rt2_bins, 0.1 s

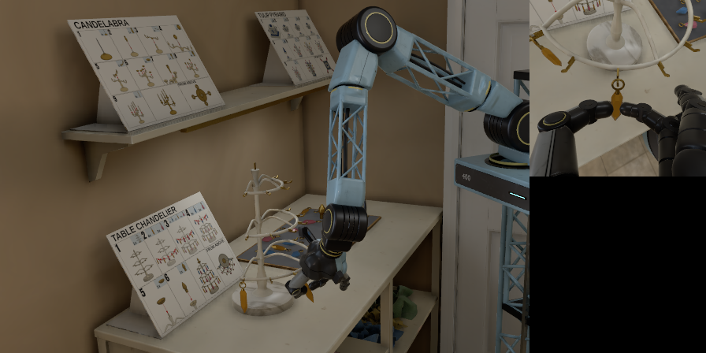R 679 -10 108, 12 -57 -81, -96 -28 5, 9, tips 0 -19 158, 30 101 173, 0 13 161, -30 101 173. Base. Camera 1190 1319 788, -29 -92 -26, -95 31 -5

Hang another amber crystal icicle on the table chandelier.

0 129 127 126 128 126 129 255 128 128 128 128 128 128 128 128 128 128 128 128 128 128 128
